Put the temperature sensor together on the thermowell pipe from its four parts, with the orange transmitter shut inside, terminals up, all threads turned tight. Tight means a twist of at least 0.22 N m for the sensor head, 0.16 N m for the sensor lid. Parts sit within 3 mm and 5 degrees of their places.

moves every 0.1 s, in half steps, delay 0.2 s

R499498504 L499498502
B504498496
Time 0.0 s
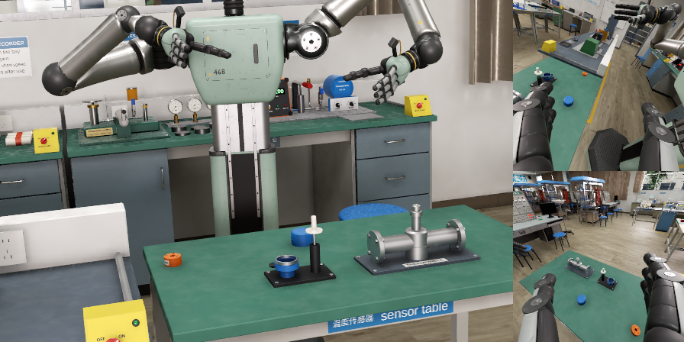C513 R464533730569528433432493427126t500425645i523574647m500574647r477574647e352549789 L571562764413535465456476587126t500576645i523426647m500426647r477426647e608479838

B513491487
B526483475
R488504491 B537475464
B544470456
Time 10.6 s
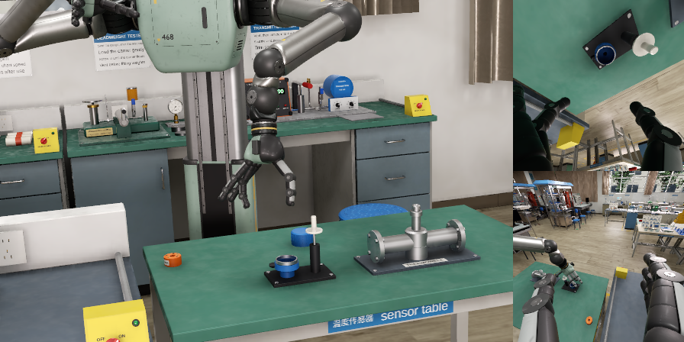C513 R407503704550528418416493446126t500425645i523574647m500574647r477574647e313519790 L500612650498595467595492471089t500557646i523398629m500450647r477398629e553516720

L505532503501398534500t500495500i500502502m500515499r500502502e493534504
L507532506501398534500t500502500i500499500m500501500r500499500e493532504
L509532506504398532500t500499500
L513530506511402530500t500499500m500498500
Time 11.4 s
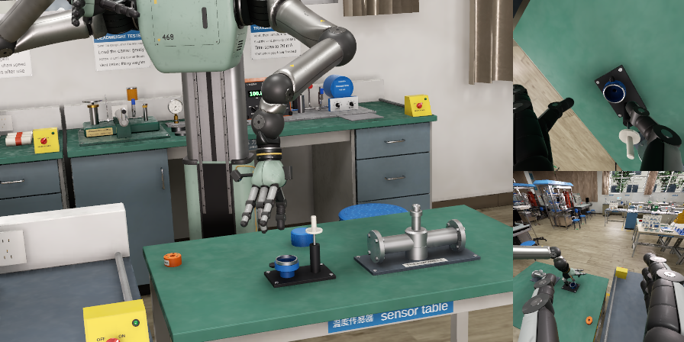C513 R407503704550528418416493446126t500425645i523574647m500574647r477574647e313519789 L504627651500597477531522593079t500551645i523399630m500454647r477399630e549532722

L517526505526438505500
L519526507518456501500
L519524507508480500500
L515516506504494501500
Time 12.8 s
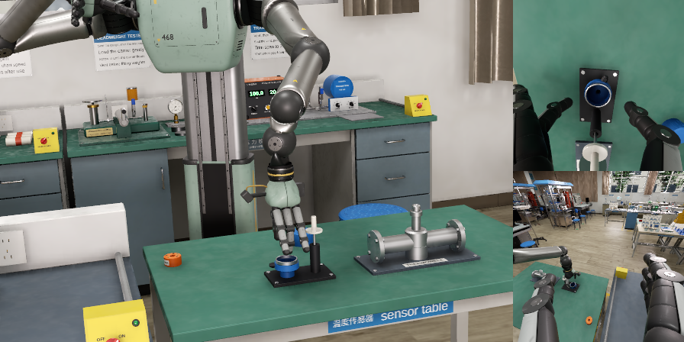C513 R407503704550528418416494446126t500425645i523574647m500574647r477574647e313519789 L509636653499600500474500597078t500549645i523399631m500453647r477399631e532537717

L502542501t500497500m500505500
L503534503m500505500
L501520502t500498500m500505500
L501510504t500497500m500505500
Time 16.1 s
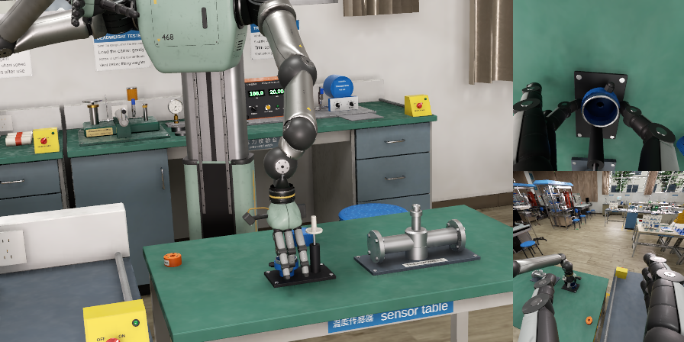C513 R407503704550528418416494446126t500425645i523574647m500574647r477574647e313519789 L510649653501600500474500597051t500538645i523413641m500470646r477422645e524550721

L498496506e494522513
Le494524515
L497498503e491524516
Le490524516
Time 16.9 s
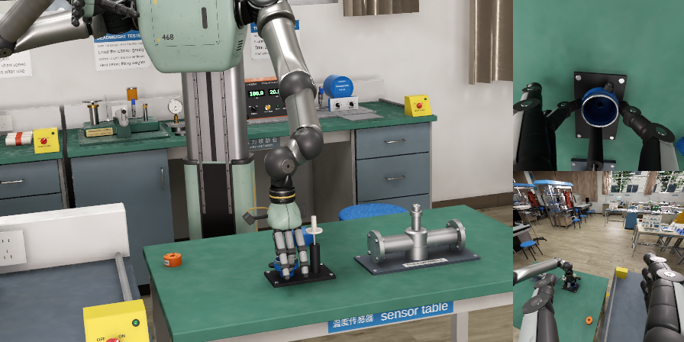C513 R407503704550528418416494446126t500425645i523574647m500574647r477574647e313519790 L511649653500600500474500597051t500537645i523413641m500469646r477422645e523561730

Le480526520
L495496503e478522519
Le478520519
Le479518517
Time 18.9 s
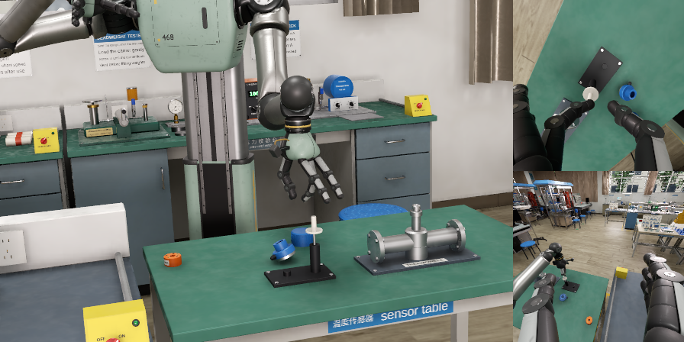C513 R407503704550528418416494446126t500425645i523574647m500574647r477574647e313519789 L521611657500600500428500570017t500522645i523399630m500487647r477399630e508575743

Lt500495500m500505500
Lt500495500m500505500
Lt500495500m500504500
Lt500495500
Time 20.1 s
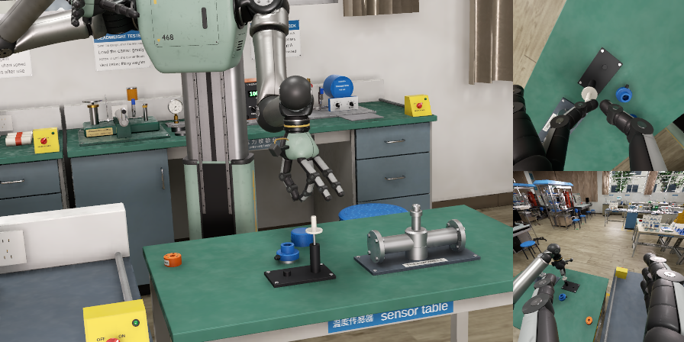C513 R407503704550528418416494446126t500425645i523574647m500574647r477574647e313519789 L521611659500600495425503567004t500512645i523398629m500490647r477397629e507578748

L488508575463470507500t500513500m500488500
L491506566469474506500t500513500m500488500
L493504548478482506500t500513500m500488500
L497504528486488505500t500513500m500488500
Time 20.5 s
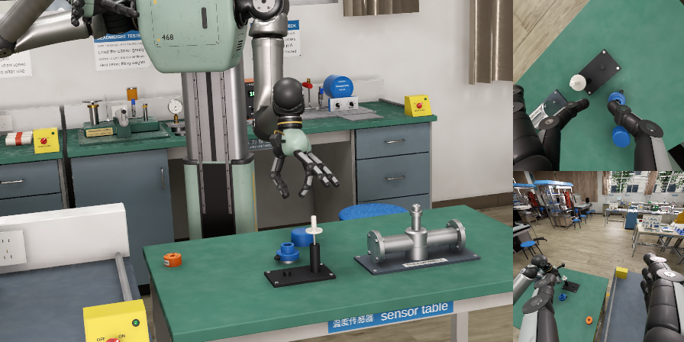C513 R407503705550528418416493446126t500425645i523574647m500574647r477574647e313519789 L518612674502595470413517547030t500524645i523398629m500477647r477397629e504589774

L499502510t500513500m500488500
Lt500513500m500488500
Lm500490499
hold
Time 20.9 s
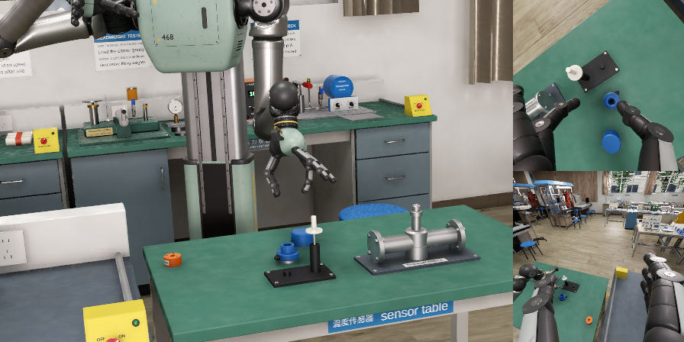C513 R407503704550528418416494446126t500425645i523574647m500574647r477574647e313519789 L517613680503591459409519536059t500539645i523398629m500463647r477397629e504591788

hold
Lm500499500
L502502499
hold
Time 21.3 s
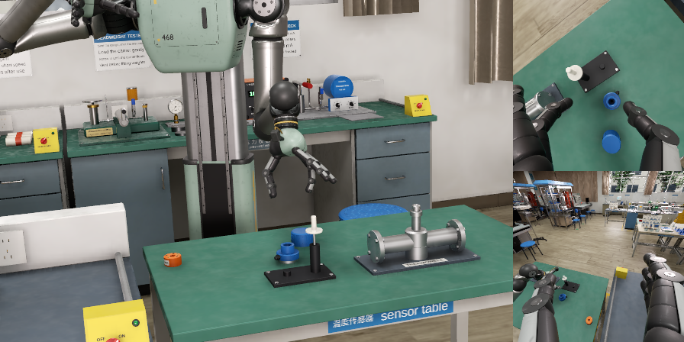C513 R407503704550528418416494446126t500425645i523574647m500574647r477574647e313519789 L517613680503591459409519537077t500547645i523398629m500453646r477397629e504591787

hold
hold
hold
hold
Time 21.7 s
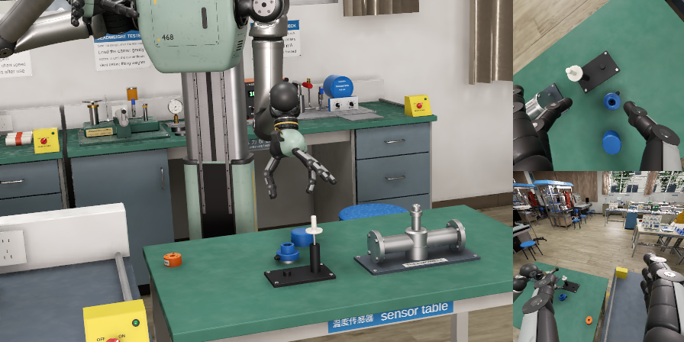C513 R407503704550528418416494446126t500425645i523574647m500574647r477574647e313519789 L517613679503591459409519537077t500548645i523398629m500453646r477397629e504591787

L502498501498500499500
L500494494496498501500
L497488487494494500500
L493482479490492499500
L488478474486492498500
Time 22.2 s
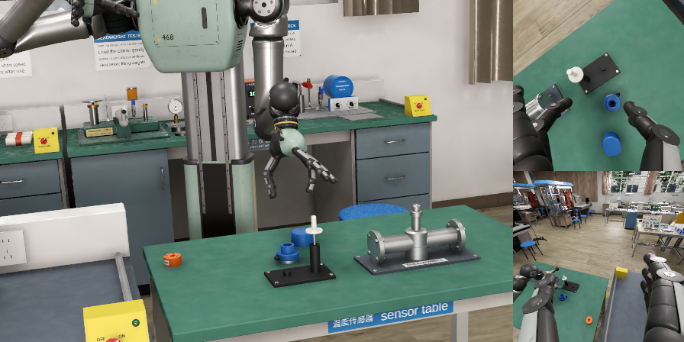C513 R407503704550528418416494446126t500425645i523574647m500574647r477574647e313519789 L516612678504590457408520534077t500548645i523398629m500453646r477397629e506591787

L483476471484490500500
L479478471483488502500
L471484476481488503500
L466490480480488505500
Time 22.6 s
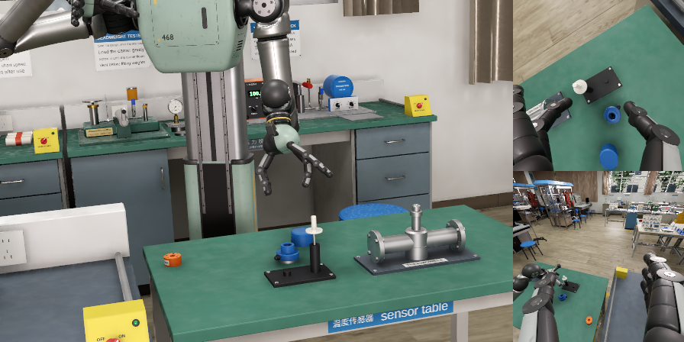C513 R407503704550528418416494446126t500425645i523574647m500574647r477574647e313519789 L513608672507586449406524526077t500548645i523398629m500453646r477397629e515590786

L463498490479488507500
L465510501481490509500e585474492
L467522514484492512500e583470493
L472532526486492513500
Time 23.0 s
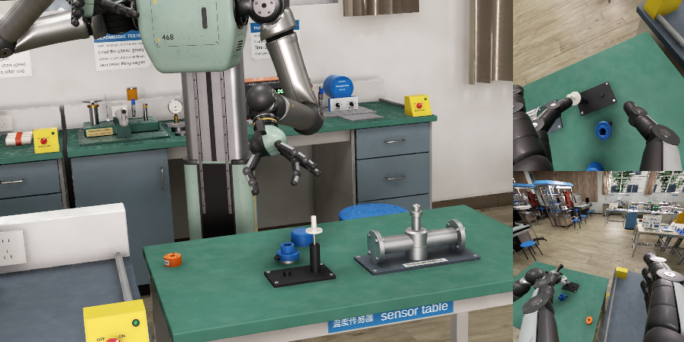C513 R407503704550528418416494446126t500425645i523574647m500574647r477574647e313519789 L506606667510578438404523514077t500548645i523398629m500453646r477397629e532587783

L480544536488492513500e578458494
L491552547492492514500e576452494
L504556555494492513500e572450493
L515556558496492514500e564450494
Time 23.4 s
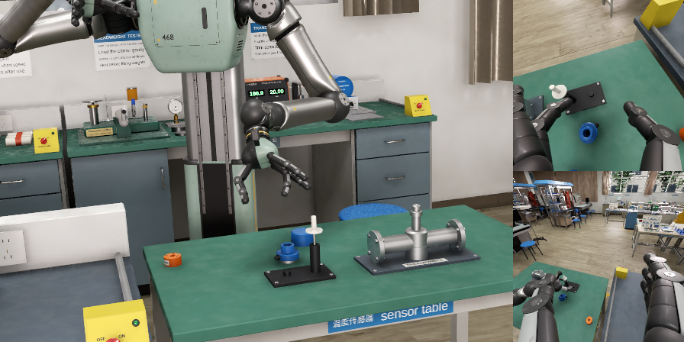C513 R407503704550528418416494446126t500425645i523574647m500574647r477574647e313519789 L500616674507572430401514505077t500548645i523398629m500453646r477397629e556576781

L525554561499492512500e559450495
L531548560501492511500e551450495
L536544557502492509500e545452495
L536536551502494507500e536458495
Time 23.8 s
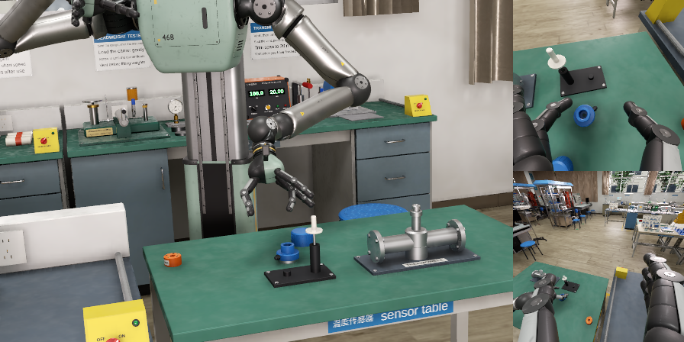C513 R407503704550528418416494446126t500425645i523574647m500574647r477574647e313519789 L505628687505571430400505498077t500548645i523398629m500453646r477397629e569564780

L532528544501494504500e528466495
L527518532501496504500e519474497
L517510521501498502500e513484497
L509506513
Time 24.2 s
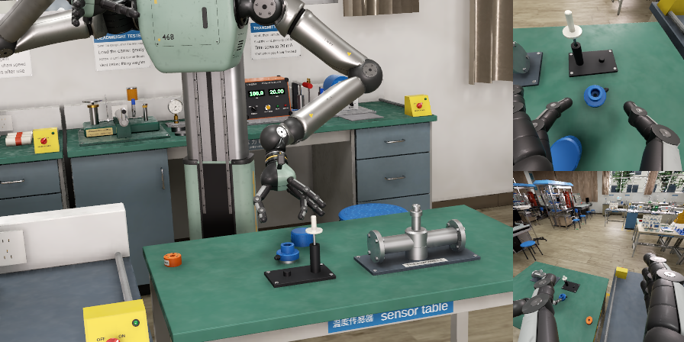C513 R407503704550528418416493446126t500425645i523574647m500574647r477574647e313519789 L511634695505571430400501494077t500548645i523398629m500453646r477397629e575558780

hold
hold
L499498502
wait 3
L499498502
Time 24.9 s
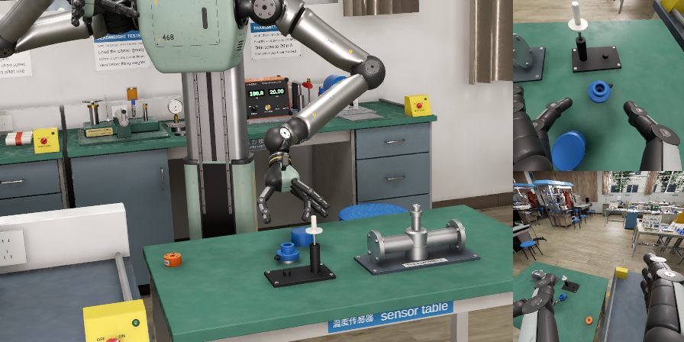C513 R407503704550528418416494446126t500425645i523574647m500574647r477574647e313519789 L513635697505572431400500494077t500548645i523398629m500453646r477397629e577555779

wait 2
L499518489
L499538475499502502500
L499550466
L502554463500504500500
L501550467e475524485
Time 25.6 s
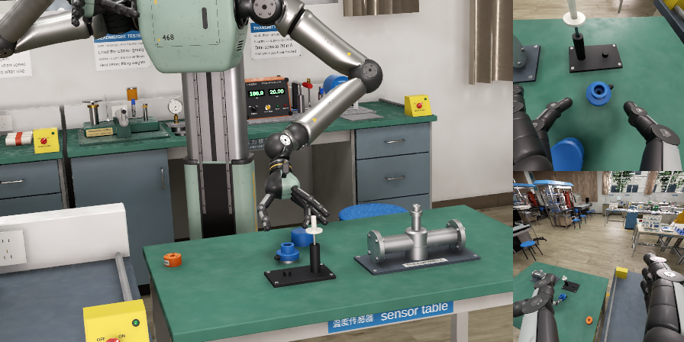C513 R407503704550528418416494446126t500425645i523574647m500574647r477574647e313519789 L513640693504572431400500494077t500548645i523398629m500453646r477397629e575558779

L500540475500504500500
L499528481
L501520488
L501510496
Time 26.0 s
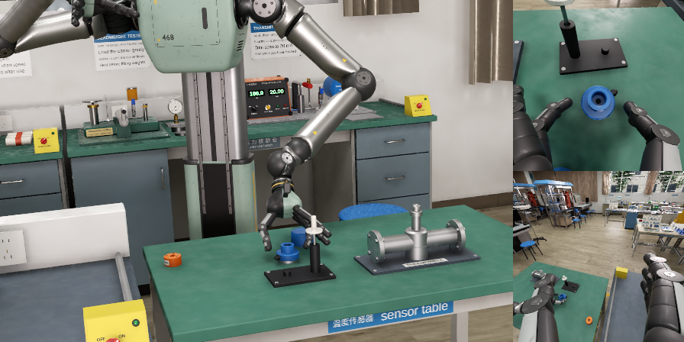C513 R407503704550528418416494446126t500425645i523574647m500574647r477574647e313519789 L513651686502572431400500497077t500548645i523398629m500453646r477397629e570563777

L500502500
hold
hold
L501498502499498502500t500499499m500502500
L501498502499498504500t500496499m500505500
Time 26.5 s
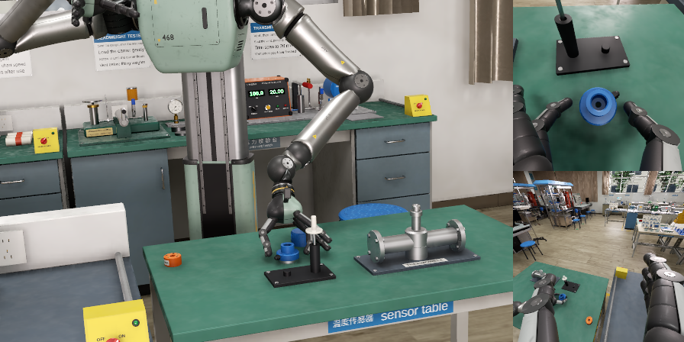C513 R407503704550528418416493446126t500425645i523574647m500574647r477574647e313519789 L513653685502572431400500497077t500548645i523398629m500453646r477397629e568565776

L499498502499500502500t500496500m500505500
L499498502499502498500m500505500
Lt500496500m500505500
Lt500496500m500505500
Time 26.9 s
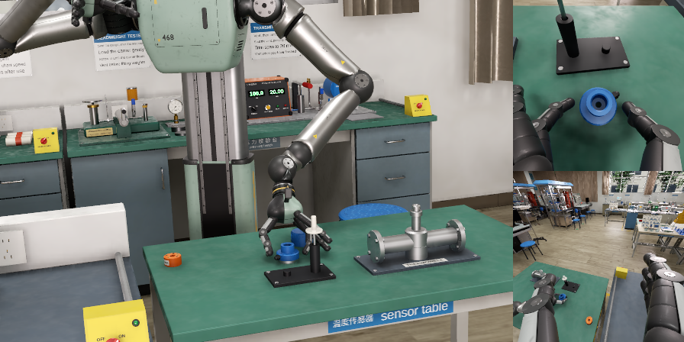C513 R407503704550528418416494446126t500425645i523574647m500574647r477574647e313519789 L513653685502572430400499497069t500544645i523398629m500458646r477397629e568565777

Lt500496500m500505500
Lt500495500m500505500
Lt500495500m500505500
Lt500495500m500505500
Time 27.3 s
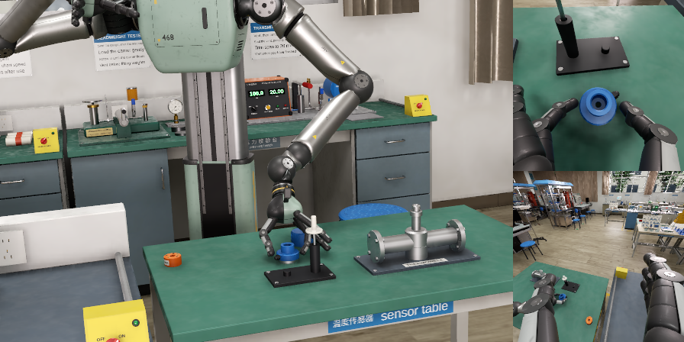C513 R407503704550528418416494446126t500425645i523574647m500574647r477574647e313519789 L513653685502572430400500497061t500541645i523398629m500462647r477397629e568565777

Lt500495500m500501500
Lt500495500m500499500
Lt500494499i500500501m500510498r500501501
Lt500482496i500504503m500530492r500504504
Lt500471491i500506505m500546481r500506505
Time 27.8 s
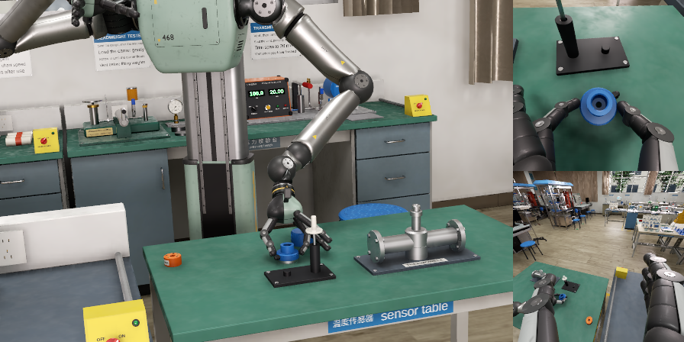C513 R407503704550528418416494446126t500425645i523574647m500574647r477574647e313519789 L513653685502572430400500497054t500536645i523398629m500465647r477397629e568565777

Lt500468488i500509507m500548477r500506505
Lt500466487i500506504m500548477r500506505
Li500503502r500506505
L501498502r500507505
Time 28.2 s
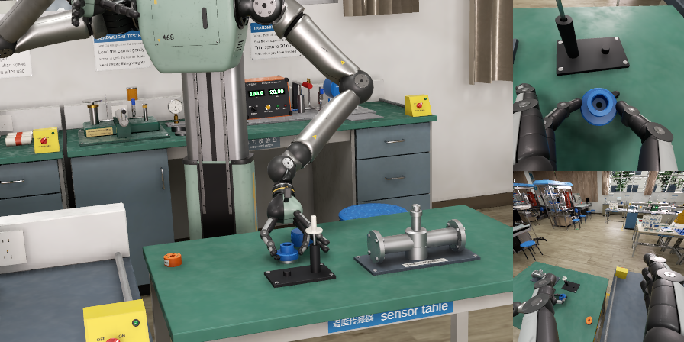C513 R407503704550528418416494446126t500425645i523574647m500574647r477574647e313519789 L513653685502572430400499497048t500535645i523407637m500468646r477403634e568565777

L501488502t500467488i500499499
L501476502501502496500
L493472504502516478500t500470489m500544478r500504503
L482462504502530455500r500505503e498490468
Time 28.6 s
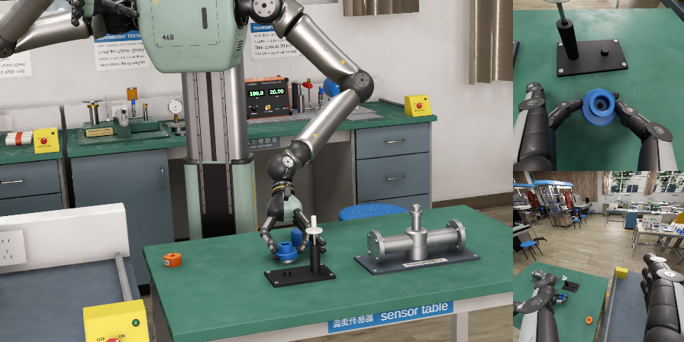C513 R407503704550528418416494446126t500425645i523574647m500574647r477574647e313519789 L513651685502571430400499497038t500529643i523413642m500473645r477410639e569564777

L475464510504540439500r500504502e487496455
L470472511508546432500r500501500e479500447
L465478513511548430500r500501501e469504438
L465480513513548429500t500469488r500504502e462500427
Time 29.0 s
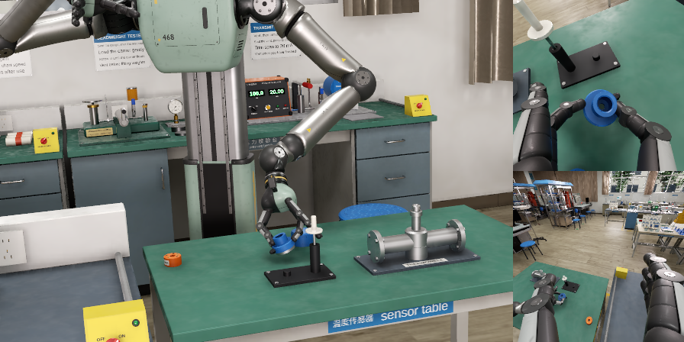C513 R408503704550528418416493446126t500425645i523574647m500574647r477574647e313519789 L510645686509572431405528517038t500530644i523416643m500474645r477415642e569562771

L465486513519548430500r500503501e454494417
L466490511523548430500r500499499
L466492511525548430500r500501500
L465494513528548433500r500503501
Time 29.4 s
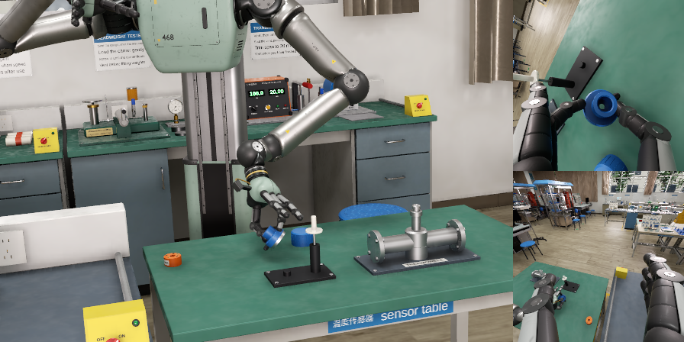C513 R407503704550528418416493446126t500425645i523574647m500574647r477574647e313519789 L503641689522571434443565551038t500530644i523416643m500474645r477418644e561562756

L465498515532548434500
L465502515536548435500r500504502
L465504513539546440500
L465510515541546441500
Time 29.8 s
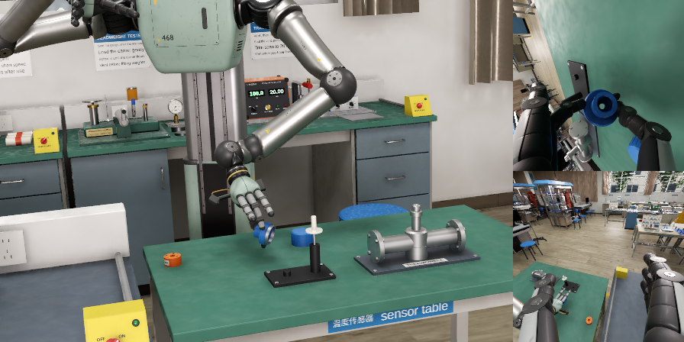C513 R407503704550528418416494446126t500425645i523574647m500574647r477574647e313519789 L495641691535571439502565576038t500530644i523416643m500474645r477420644e550559741

L467514514544546444500
L473518509543542447500
L481524509536534460500
L488528505523520477500
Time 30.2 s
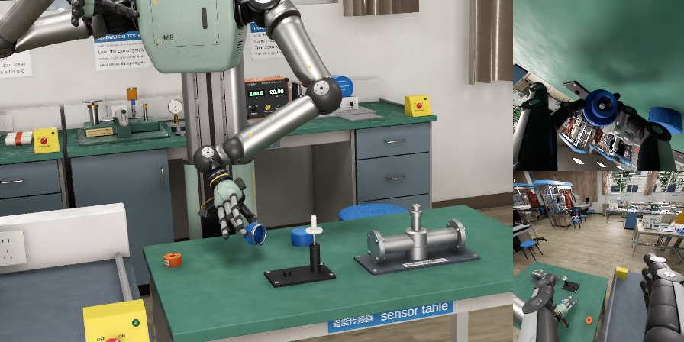C513 R407503704550528418416494446126t500425645i523574647m500574647r477574647e313519789 L487644694548570448556521580038t500530644i523416643m500474645r477422645e538569744

L495528503511510490500
L499522502
L501512502
hold
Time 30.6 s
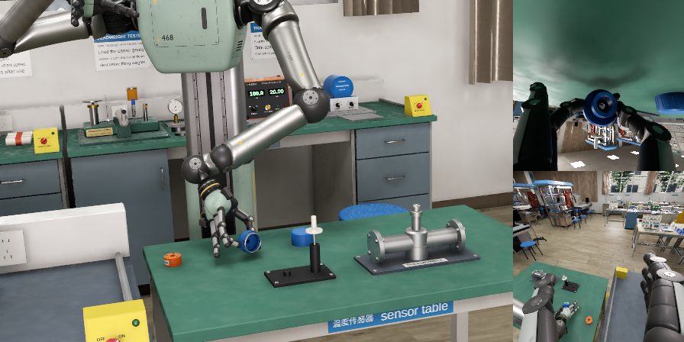C513 R407503704550528418416494446126t500425645i523574647m500574647r477574647e313519789 L485649695553570451568500573039t500530644i523416643m500474645r477422645e533572745

hold
hold
L501500502
L501504502
L501506502
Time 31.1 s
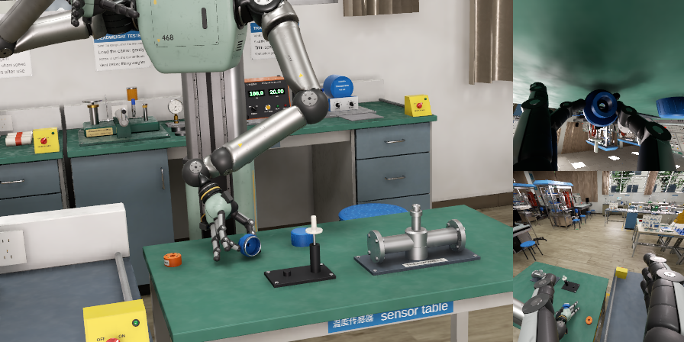C513 R407503704550528418416494446126t500425645i523574647m500574647r477574647e313519789 L485651695552570451568500573039t500530644i523416643m500474645r477422645e533572745

L502504501
hold
hold
hold
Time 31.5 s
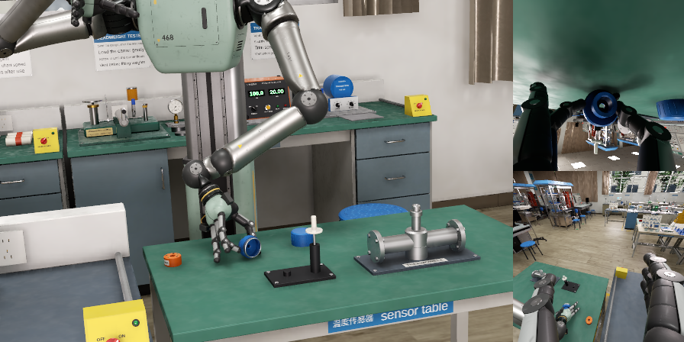C513 R407503704550528418416494446126t500425645i523574647m500574647r477574647e313519789 L485652695552570451568500573039t500530644i523416643m500474645r477422645e532573746

L502500501498498501500t500476492i500496498m500534486
L502500501497496503500t500491498i500499499m500513497
Lt500501500i500501500m500500501
L501500502i500501501
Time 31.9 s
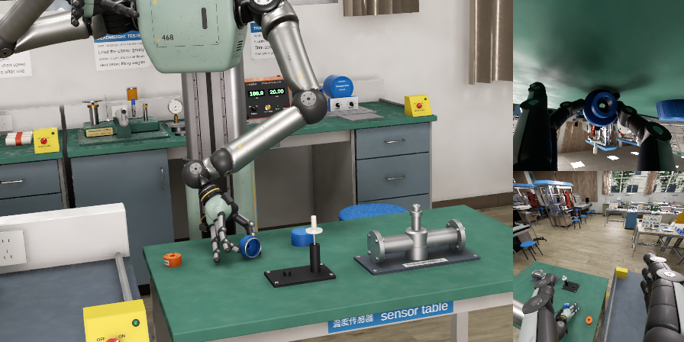C513 R407503704550528418416494446126t500425645i523574647m500574647r477574647e313519789 L485652695552570451567502574039t500530644i523415642m500473646r477422645e532573746

Lt500501500m500500499
Lt500501500m500500499
Lt500503500i500498499m500496499r500495498
L502496501t500508500i500492495m500491500r500489494
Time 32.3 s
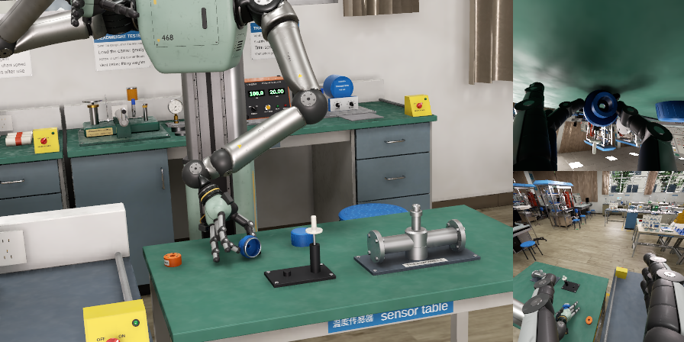C513 R407503704550528418416494446126t500425645i523574647m500574647r477574647e313519789 L485652695552570451567502574043t500532644i523415643m500471646r477422645e532573746

L501482502501502498500t500513501i500488491m500487501r500486492
L499464504502504499500t500514501i500492494m500487501r500487492
L501444504499506502500t500512501i500489491m500489501r500487491
L503434503494506509500t500506500i500489491r500490492
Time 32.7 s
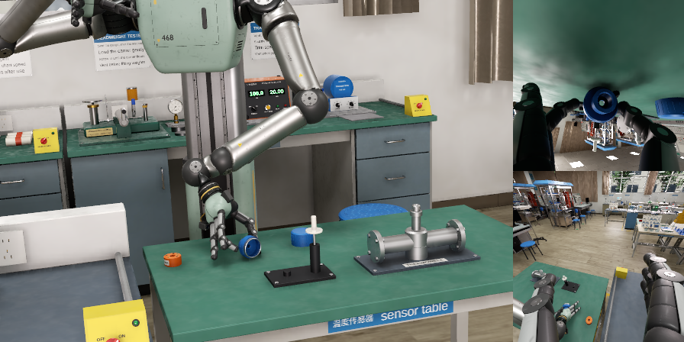C513 R407503704550528418416494446126t500425645i523574647m500574647r477574647e313519789 L485649695552570451568501574061t500540644i523409638m500462646r477411639e533572745

L506448502484512522500t500503500i500491492r500493494
L508464500479518534500i500493494r500496496
L512476501481520540500i500496496
L510480501489520542500r500498499
